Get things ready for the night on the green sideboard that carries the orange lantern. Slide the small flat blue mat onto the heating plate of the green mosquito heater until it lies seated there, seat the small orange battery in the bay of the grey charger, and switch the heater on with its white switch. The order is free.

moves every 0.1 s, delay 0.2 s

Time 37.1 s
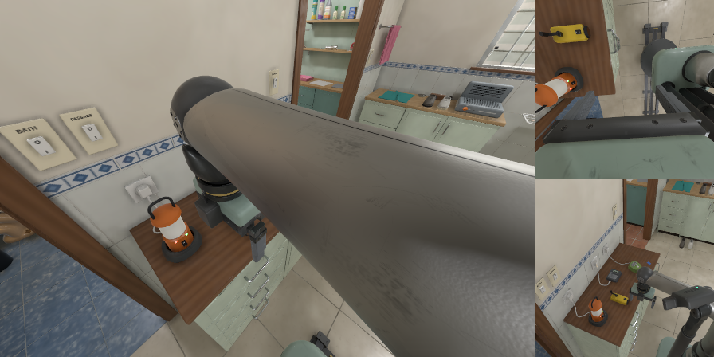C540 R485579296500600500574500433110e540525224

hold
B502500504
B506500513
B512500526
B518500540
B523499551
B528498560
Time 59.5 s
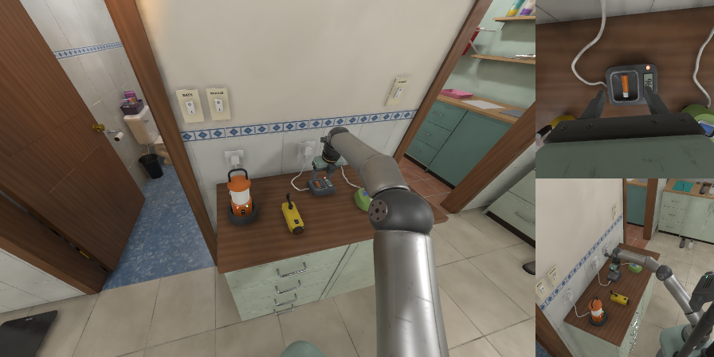C540 R561631403495598520597500522082e563570301

R497464469500500500509e502465469
R496473473e500472473
R497482480e500481481
R499491490
hold
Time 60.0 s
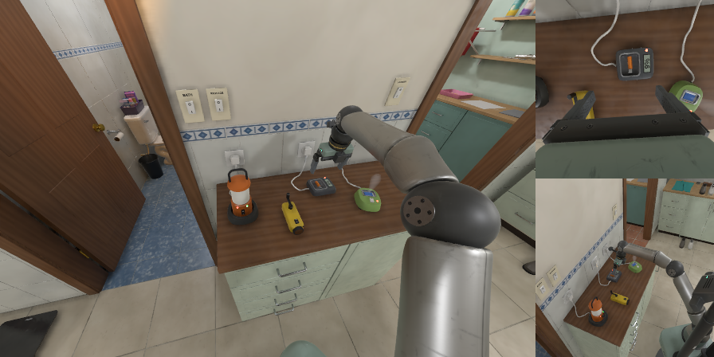C540 R559610390495598521597500522110e563552287

R500501500
hold
hold
hold
hold
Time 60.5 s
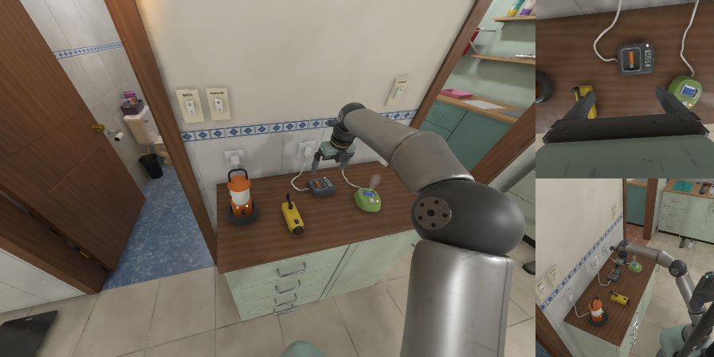C540 R559608387495598521597500522110e563550284

hold
hold
hold
hold
hold
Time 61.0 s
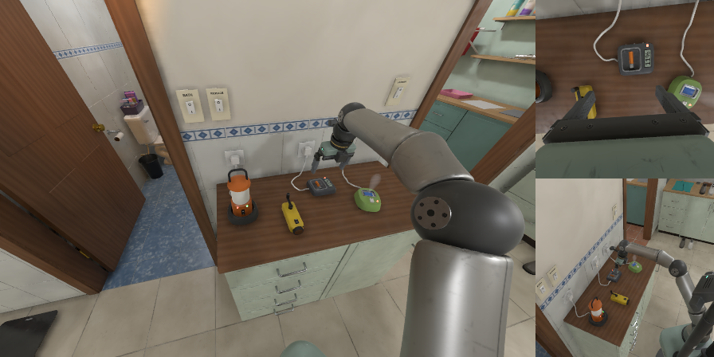C540 R559608387495598520597500522110e563550284

hold
hold
hold
hold
hold
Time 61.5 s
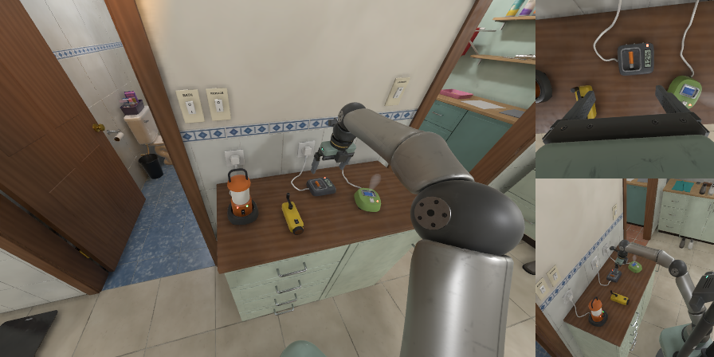C540 R559608387495598520597500522110e564550284

hold
hold
hold
hold
hold
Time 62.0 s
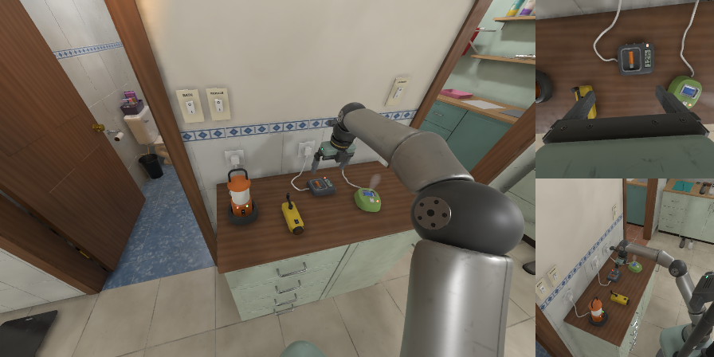C540 R559608387495598520597500522110e564550284

done
